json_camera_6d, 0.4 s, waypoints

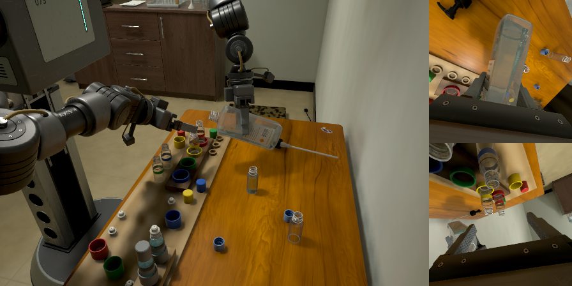R -103 -59 910, 56 14 82, -75 -36 56, 110. L 77 -42 884, 5 96 27, 11 26 -96, 59. Base. Camera 590, -2 -84 -55
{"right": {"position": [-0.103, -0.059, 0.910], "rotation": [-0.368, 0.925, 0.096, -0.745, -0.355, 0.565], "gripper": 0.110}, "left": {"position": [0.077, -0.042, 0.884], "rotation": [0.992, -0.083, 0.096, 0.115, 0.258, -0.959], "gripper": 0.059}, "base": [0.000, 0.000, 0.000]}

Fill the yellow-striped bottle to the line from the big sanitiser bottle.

{"right": {"position": [-0.103, -0.060, 0.910], "rotation": [-0.368, 0.925, 0.096, -0.745, -0.355, 0.565], "gripper": 0.110}, "left": {"position": [0.045, -0.064, 0.927], "rotation": [0.942, 0.124, -0.313, -0.332, 0.489, -0.807], "gripper": 0.053}, "base": [0.000, 0.000, 0.000]}
